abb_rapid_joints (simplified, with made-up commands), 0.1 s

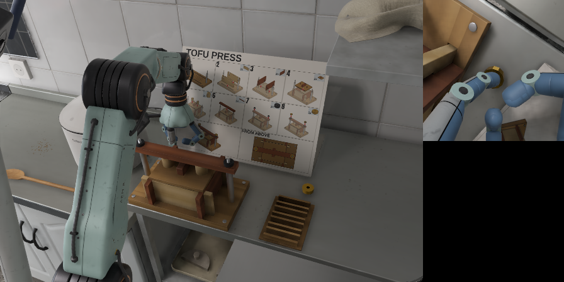R joints -28 21 87 -4 75 12, 408 217 32, -21 -8 -97, 93 28 -22, 10, tips 0 0 147, 17 10 108, -16 10 109. Torso joints 123. Base. Camera -167 -479 774, 56 54 -63, 64 -76 -9
MoveAbsJ [-27.7,20.7,87.1,-4.0,74.6,12.3], v10, fine, tool0;
g_MoveTo 9.6;
Set_thumb [0.0,0.3,147.0];
Set_index [16.7,9.8,108.0];
Set_middle [-16.1,9.6,108.5];
Set_torso [122.9];
Set_base [0.0,0.0,0.0];

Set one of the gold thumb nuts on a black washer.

MoveAbsJ [-27.6,21.0,87.4,-4.0,73.9,12.2], v30, fine, tool0;
g_MoveTo 9.7;
Set_thumb [0.0,-0.1,146.6];
Set_index [16.8,9.8,107.9];
Set_middle [-16.2,9.7,108.4];
Set_base [-0.1,0.2,0.0];
